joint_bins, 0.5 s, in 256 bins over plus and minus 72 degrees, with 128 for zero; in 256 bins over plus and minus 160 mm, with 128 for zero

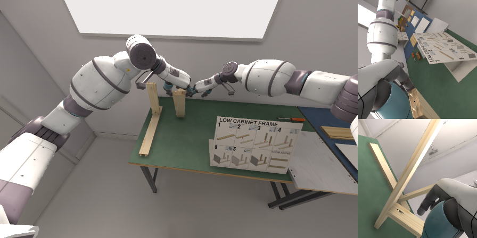R joints 96 39 -102 77 135 -38 -98, 827 -94 1042, 46 20 -87, -19 97 13, 39, tips 21 18 153, 22 100 155, 9 54 93. L joints 68 37 -47 116 -109 75 145, 633 21 1187, 45 -1 -89, 2 100 -1, 34, tips 22 -22 153, 22 -95 155, 8 -56 78. Torso joints 557. Base. Head 2 46. Camera 124 3 1538, 70 3 -72, 4 -100 0

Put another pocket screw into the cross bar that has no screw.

145 141 115 144 112 127 148 60 128 130 128 128 122 128 128 128 127 115 135 126 144 121 125 137 40 128 128 128 128 128 128 128 128 128 128 128 128 128 128 128
